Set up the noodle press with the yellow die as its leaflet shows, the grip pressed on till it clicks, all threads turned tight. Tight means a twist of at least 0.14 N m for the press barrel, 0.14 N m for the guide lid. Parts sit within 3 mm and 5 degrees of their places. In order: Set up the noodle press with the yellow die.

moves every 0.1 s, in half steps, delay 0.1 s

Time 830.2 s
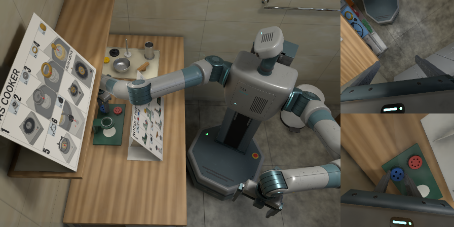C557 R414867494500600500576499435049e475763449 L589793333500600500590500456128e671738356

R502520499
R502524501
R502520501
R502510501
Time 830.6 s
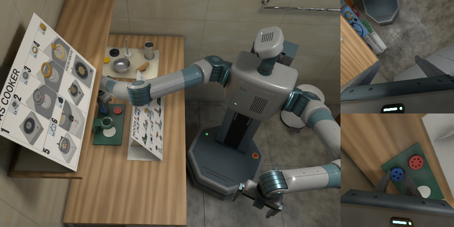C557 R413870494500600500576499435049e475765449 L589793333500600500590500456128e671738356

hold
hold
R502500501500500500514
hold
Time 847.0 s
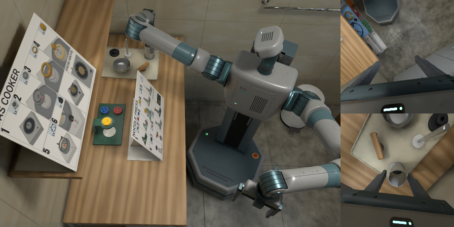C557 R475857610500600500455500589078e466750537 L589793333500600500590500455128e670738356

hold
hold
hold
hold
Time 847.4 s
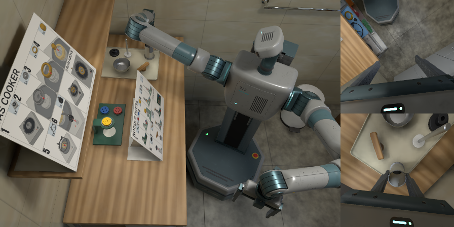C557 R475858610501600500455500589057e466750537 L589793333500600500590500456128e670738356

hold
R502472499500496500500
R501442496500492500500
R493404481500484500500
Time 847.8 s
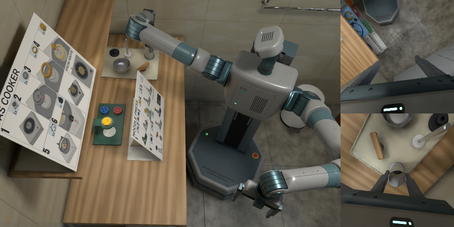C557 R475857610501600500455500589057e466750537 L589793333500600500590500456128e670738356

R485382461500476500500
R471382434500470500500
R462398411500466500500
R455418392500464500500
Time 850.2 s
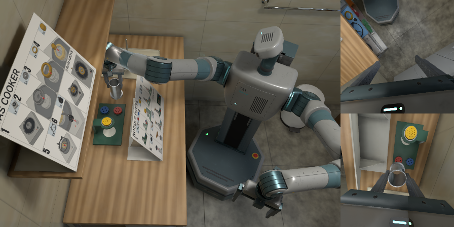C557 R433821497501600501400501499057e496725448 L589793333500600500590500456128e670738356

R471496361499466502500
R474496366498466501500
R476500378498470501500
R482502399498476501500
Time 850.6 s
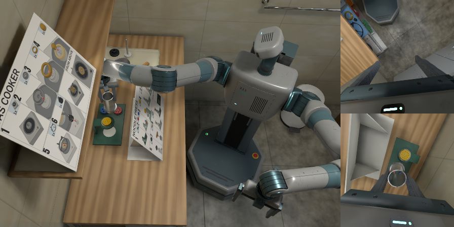C557 R428822474500600501402501480057e501728439 L589793333500600500590500456128e670738356

R487506425498482501500
R496502455498488501500
R498498480
hold
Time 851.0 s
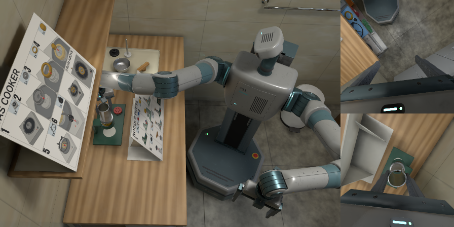C557 R425823460501600501405501468057e502731435 L589793333500600500590500456128e671738356

hold
hold
hold
hold
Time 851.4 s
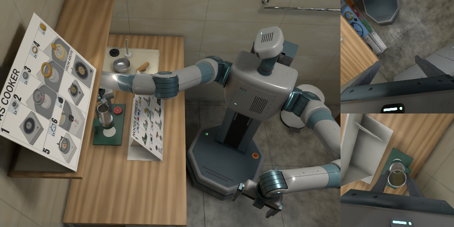C557 R424823459500600500406500467057e502731435 L589793333500600500590500456128e671738356

hold
R504492501
hold
hold
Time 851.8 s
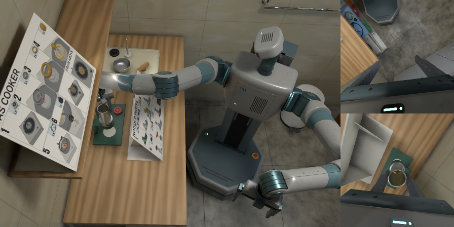C557 R424823459500600500406500467057e502731435 L589793333500600500590500456128e671738356

R504506501
R504516501
R504522501
R504518501
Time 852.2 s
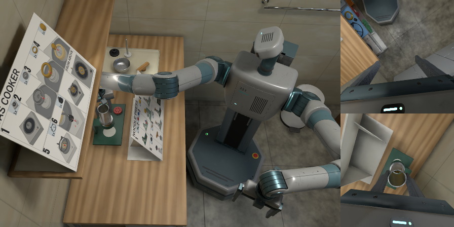C557 R425824459500600500406500467057e502732435 L589793333500600500590500456128e671738356

R504512501
R504508501501500502500
R502504501
hold
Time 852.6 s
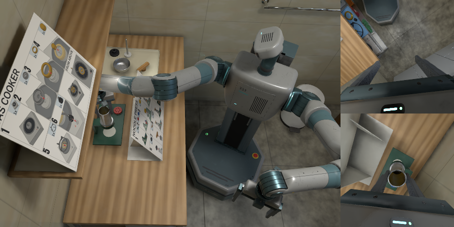C557 R425828459500600500406500467057e502733434 L589793333500600500590500456128e671738356

R504496501
hold
hold
R504496501500542500500
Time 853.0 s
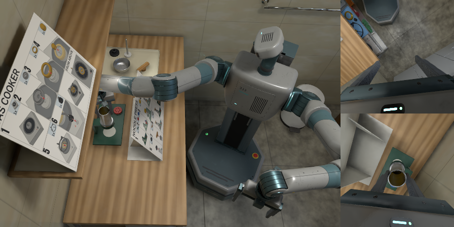C557 R425829459500600500406500467057e502734434 L589793333500600500590500456128e670738356

R504494501500586500500
R504494501499622498500
R504494499500634500500
R504494499500636500500
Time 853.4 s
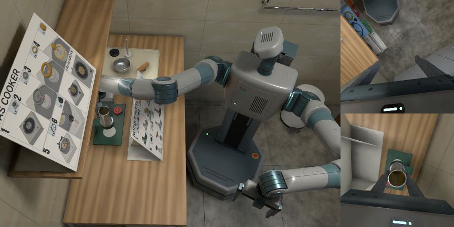C557 R425829459500600500400500503057e502737432 L589793333500600500590500456128e670738356

R504494499500636500500
R504494501500636500500
R504494501500636500500
R504494501500636500500
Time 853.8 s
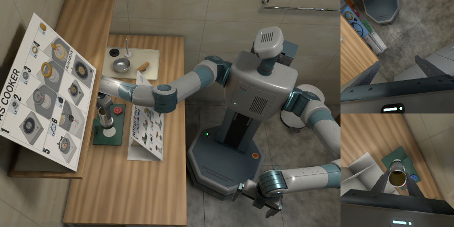C557 R425829459500600500431500573057e502745427 L589793333500600500590500455128e671738356

R504494501500636500500
R504494501500636500500
R504494501500636500500
R504494499500636500500
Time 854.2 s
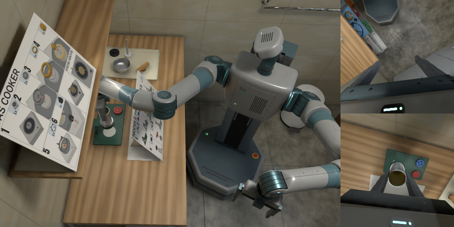C557 R425829459500600500502500600057e502751425 L589793333500600500590500456128e671738356

R504494499500638500500
R504494499500638500500e498530492
R504494499500636500500
R504494499500636500500
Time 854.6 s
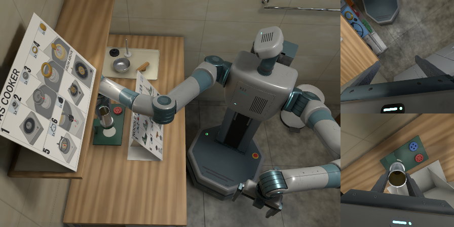C557 R425829459500600500572500570057e501757423 L589793333500600500590500456128e671738356

R504494499500636500500
R504494499500636500500
R504494499500636500500
R504494499500638500500
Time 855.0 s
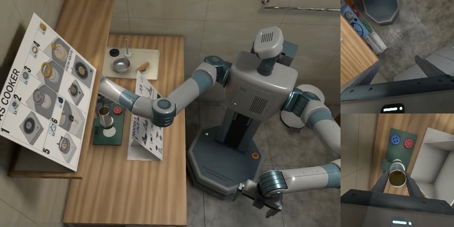C557 R425829459500600500600500500057e501761422 L589793333500600500590500456128e671738356

R504494499500638500500e499520496
R504494499500638500500
R504494499500636500500
R504494499500636500500
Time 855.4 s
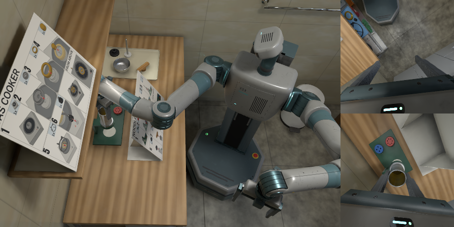C557 R425829459500600500571500429057e501765421 L589793333500600500590500456128e670738356

R504494499500632500500
R504494499500612500500
R504498499500584500513
R504498499500550500500
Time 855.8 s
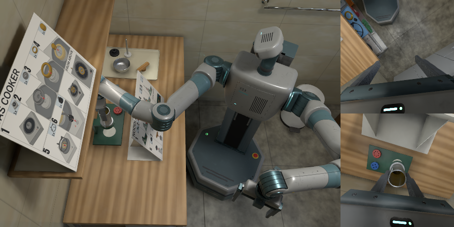C557 R425829459500600500505500400057e500768421 L589793333500600500590500456128e670738356

hold
hold
R501498504500494500500
R501498504500456500500
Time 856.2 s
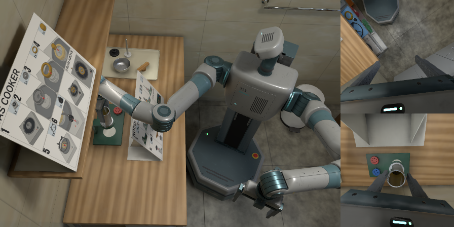C557 R425829459500600500483500401070e500769421 L589793333500600500590500456128e671738356

R503498503500412500500
R502498501500378500500e502482501
R502496501500362500500
R502496501500358500500
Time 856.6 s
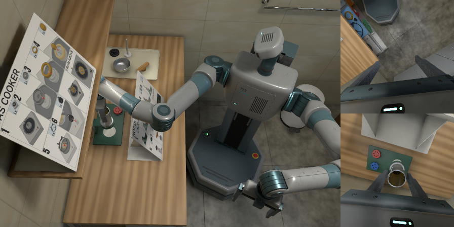C557 R425829459500600500521500402070e500768421 L589793333500600500590500456128e670738356

R502496501500358500500
R502498501500358500500
R502498501500356500500
R502498501500356500500
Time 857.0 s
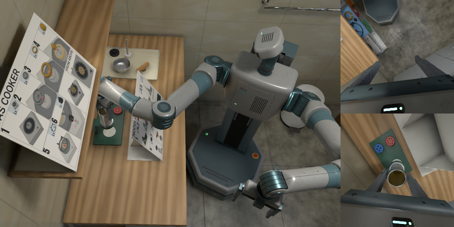C557 R425829459500600500585500447070e501764421 L589793333500600500590500456128e670738356

R502498501500356500500
R502496501500358500500e504472505
R502496501498358501500
R502496501498358501500
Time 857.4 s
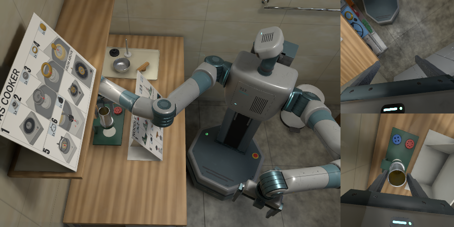C557 R425829459501600500597499526070e501760422 L589793333500600500590500456128e670738356

R502498501501356502500
R502498501501356502500
R502498501501356502500
R502496501500358500500
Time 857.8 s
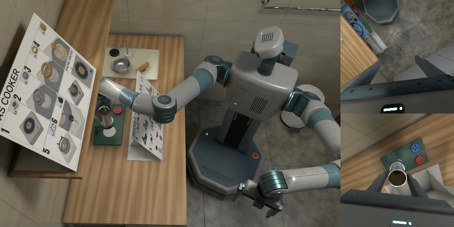C557 R425829459500600500548500588070e502755423 L589793333500600500590500456128e671738356

R502496501500358500500
R502496501500358500500
R501498502500358500500e499462517
R502498501500356500500
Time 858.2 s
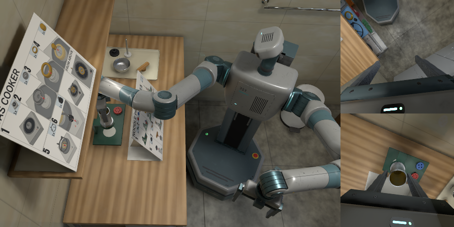C557 R425829459500600500469500595070e502750425 L589793333500600500590500456128e670738356

R501498502500362500500
R502496501500384500500
R502496501500414500500
R502496501500448500500
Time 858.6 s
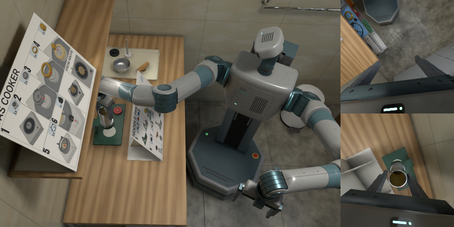C557 R425829459500600500412500547070e502743428 L589793333500600500590500456128e670738356

hold
hold
R502498501500498500478
hold
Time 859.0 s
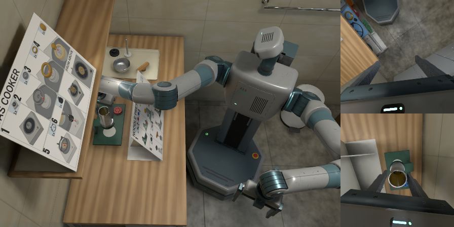C557 R425829459500600500403500525070e502741429 L589793333500600500590500456128e670738356

hold
hold
R504498501500508500500
R504498501500544500500
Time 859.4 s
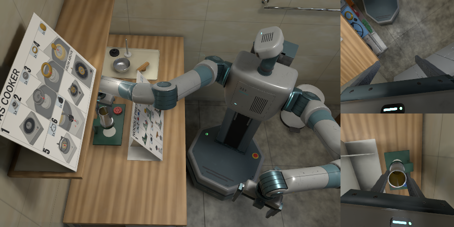C557 R425829459500600500403500525058e502741429 L589793333500600500590500456128e670738356

R504498501500588500500
R504498501500620500500
R504498501500636500500
R506498500500640500500
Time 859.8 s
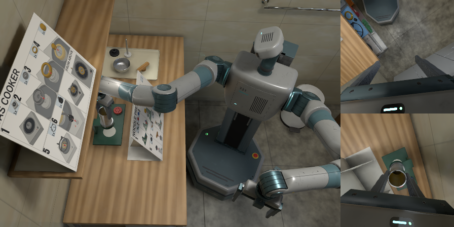C557 R424829459500600500419500559058e502744428 L589793333500600500590500456128e670738356

R506498500500640500500
R506498500500640500500
R506498500500640500500
R506498500500640500500
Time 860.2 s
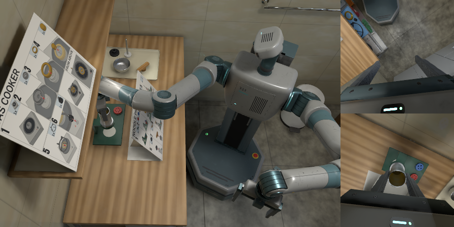C557 R424829459500600500485500599058e501751425 L589793333500600500590500455128e671738356

R506498500500640500500
R506498500500640500500e501532489
R506498498500642500500
R506498498500642500500
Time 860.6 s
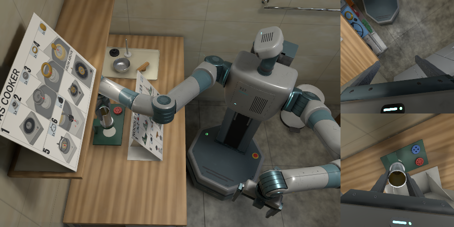C557 R424829459500600500560500580058e501757423 L589793333500600500590500456128e671738356

R506498498500642500500
R506498498500640500500
R506498498500640500500
R506498498500640500500
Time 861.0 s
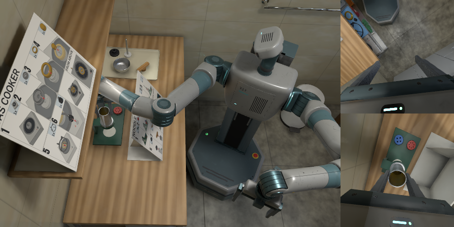C557 R425829459500600500599500512058e501761422 L589793333500600500590500456128e671738356

R504498499500640500500
R504498499500640500500e499520496
R504498499500636500500
R504498499500618500500
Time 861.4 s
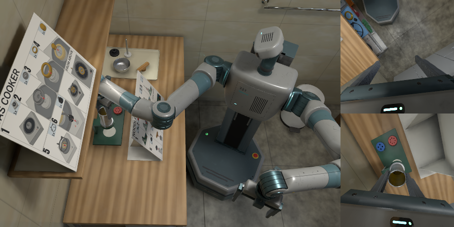C557 R425830459500600500579500438058e500765421 L589793333500600500590500456128e671738356

R504498499500596500500
R504498499500570500500
R504498499500552500500
R504498499500532500500
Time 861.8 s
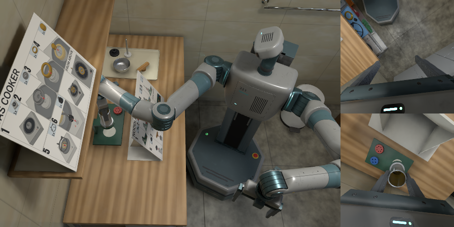C557 R425830459500600500535500406058e500767421 L589793333500600500590500456128e670738356

hold
hold
hold
hold
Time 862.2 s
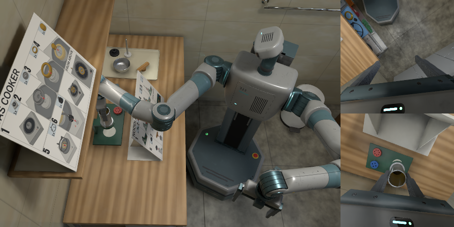C557 R425830459500600500518500402058e500768421 L589793333500600500590500456128e670738356

R504498499500502500515
hold
hold
R502498501500500500500
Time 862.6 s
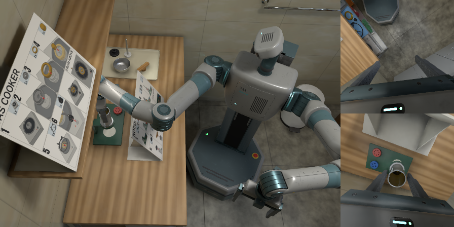C557 R425830459500600500517500402073e500768421 L589793333500600500590500456128e670738356

R501492502
R501470502
R505442503
R520418503499500504500
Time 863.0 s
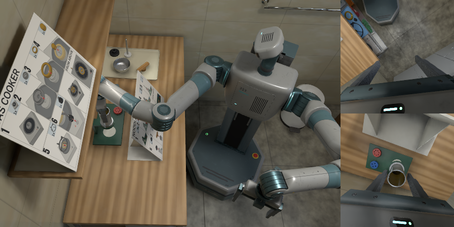C557 R425829459500600500517500402073e500767421 L589793333500600500590500456128e671738356

R540408507498500509463
R566424529498502513500
R586450554498502515500
R587476585497502518500
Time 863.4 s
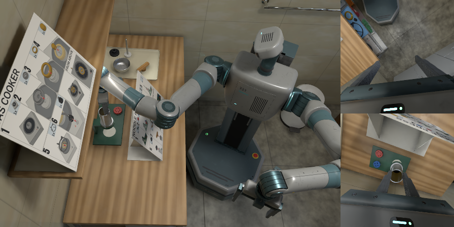C557 R430816460496600499517500401036e505759419 L589793333500600500590500456128e670738356

R576490607497502518500e526478490
R560498624499504517500e498476509
R546500632499504517500
R535502638499504517500
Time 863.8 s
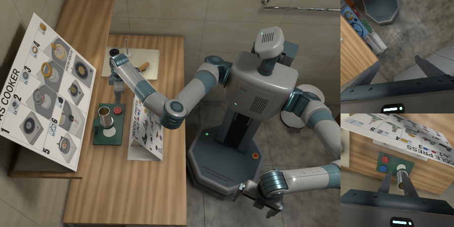C557 R442813475485599497516499401036e511755417 L589793333500600500590500456128e670738356

R526502640499502517500
R518502643499502519500
R512502642499502519500
R508500643499504519500
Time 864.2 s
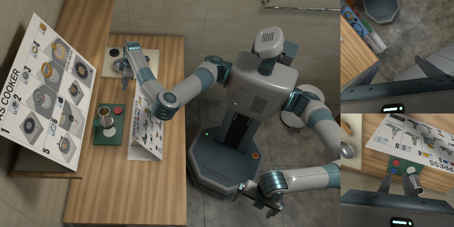C557 R447813497475597496515499401036e502749425 L589793333500600500590500456128e670738356

R503500643499504519500
R499500644499504519500
R497502642499504519500
R493502641499504519500
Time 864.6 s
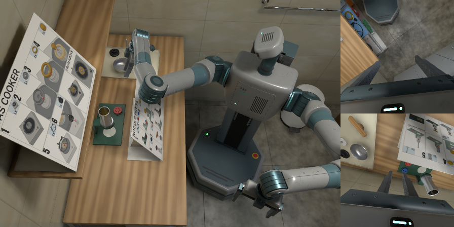C557 R448813520465593495513499401036e488743442 L589793333500600500590500456128e670738356

R493504641499504519500
R488504641499502519500
R488504641499502519500
R486504641498502521500
